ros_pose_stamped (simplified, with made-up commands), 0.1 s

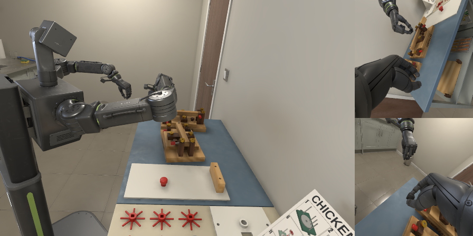R 495 -104 1070, -13 17 -98, 52 85 7, 5, tips 13 27 104, 14 51 106, 6 38 53, -9 35 47, -18 35 43. L 510 133 1044, 23 -7 -97, -27 95 -13, 9, tips 13 -26 104, 20 -48 105, 5 -47 105, -8 -34 56, -18 -32 50. Base. Camera -196 -895 1469, 70 58 -41, 67 -74 10
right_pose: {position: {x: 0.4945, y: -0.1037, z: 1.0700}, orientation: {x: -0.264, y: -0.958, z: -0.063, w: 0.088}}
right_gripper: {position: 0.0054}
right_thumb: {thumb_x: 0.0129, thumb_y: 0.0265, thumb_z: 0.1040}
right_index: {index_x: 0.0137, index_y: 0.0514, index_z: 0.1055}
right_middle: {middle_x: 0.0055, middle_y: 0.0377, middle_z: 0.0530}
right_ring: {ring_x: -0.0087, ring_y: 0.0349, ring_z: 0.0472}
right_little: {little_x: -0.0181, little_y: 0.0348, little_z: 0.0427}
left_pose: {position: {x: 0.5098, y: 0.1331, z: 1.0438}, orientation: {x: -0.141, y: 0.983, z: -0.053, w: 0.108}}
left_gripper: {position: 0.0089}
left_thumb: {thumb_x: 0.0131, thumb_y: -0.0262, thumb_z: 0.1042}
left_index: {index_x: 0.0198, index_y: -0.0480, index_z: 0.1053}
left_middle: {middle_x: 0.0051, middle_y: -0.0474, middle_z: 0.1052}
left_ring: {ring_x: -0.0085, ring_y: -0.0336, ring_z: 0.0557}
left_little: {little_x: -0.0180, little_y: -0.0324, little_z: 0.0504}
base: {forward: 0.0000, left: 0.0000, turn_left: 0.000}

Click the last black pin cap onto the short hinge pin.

right_pose: {position: {x: 0.5131, y: -0.1801, z: 1.0733}, orientation: {x: -0.275, y: -0.955, z: -0.082, w: 0.081}}
right_gripper: {position: 0.0000}
right_thumb: {thumb_x: 0.0137, thumb_y: 0.0371, thumb_z: 0.1006}
right_index: {index_x: 0.0149, index_y: 0.0400, index_z: 0.1019}
right_middle: {middle_x: 0.0055, middle_y: 0.0371, middle_z: 0.0536}
right_ring: {ring_x: -0.0084, ring_y: 0.0347, ring_z: 0.0474}
right_little: {little_x: -0.0178, little_y: 0.0349, little_z: 0.0425}
left_pose: {position: {x: 0.4954, y: 0.0468, z: 1.0309}, orientation: {x: -0.084, y: 0.981, z: -0.082, w: 0.151}}
left_gripper: {position: 0.0015}
left_thumb: {thumb_x: 0.0126, thumb_y: -0.0298, thumb_z: 0.1041}
left_index: {index_x: 0.0199, index_y: -0.0430, index_z: 0.1054}
left_middle: {middle_x: 0.0051, middle_y: -0.0425, middle_z: 0.1051}
left_ring: {ring_x: -0.0085, ring_y: -0.0336, ring_z: 0.0551}
left_little: {little_x: -0.0178, little_y: -0.0323, little_z: 0.0505}
base: {forward: -0.0001, left: 0.0000, turn_left: 0.000}
